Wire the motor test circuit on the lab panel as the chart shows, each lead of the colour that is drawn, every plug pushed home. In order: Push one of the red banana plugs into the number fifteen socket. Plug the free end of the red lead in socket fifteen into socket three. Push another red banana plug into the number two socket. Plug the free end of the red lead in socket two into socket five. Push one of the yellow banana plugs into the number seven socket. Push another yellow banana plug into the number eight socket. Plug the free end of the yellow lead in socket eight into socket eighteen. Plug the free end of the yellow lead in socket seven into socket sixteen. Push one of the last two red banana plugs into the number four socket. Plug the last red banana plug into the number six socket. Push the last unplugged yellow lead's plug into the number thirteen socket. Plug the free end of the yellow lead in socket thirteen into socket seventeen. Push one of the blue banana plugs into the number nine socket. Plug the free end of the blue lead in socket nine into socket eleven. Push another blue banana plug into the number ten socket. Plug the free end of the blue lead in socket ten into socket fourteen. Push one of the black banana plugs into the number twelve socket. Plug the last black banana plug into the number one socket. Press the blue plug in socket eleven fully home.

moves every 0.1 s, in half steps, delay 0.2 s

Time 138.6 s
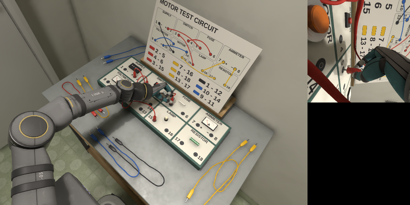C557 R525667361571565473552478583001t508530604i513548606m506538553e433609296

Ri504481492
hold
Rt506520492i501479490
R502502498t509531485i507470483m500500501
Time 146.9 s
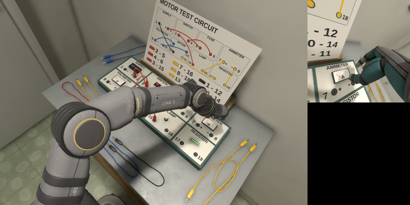C557 R562656335507598518599495488013t513522604i513557605m505537562e470583288

R580546443549568481500
R579548445547568477500
R577554446546568471500
R577564446542568468500
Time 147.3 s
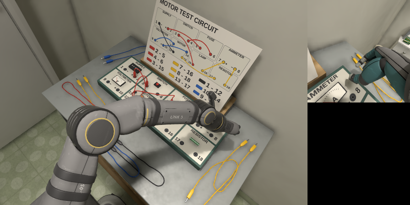C557 R575663327523590538588498453013t513522604i513557605m505537562e473590291

R567566454536560468500
R556560461530550472500
R538546474519536479500
R523528485513522487500
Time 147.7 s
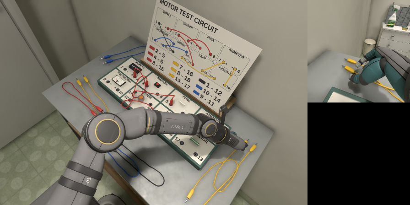C557 R588671319550575543567499425013t513522604i513557605m505537562e475608297

hold
hold
hold
hold
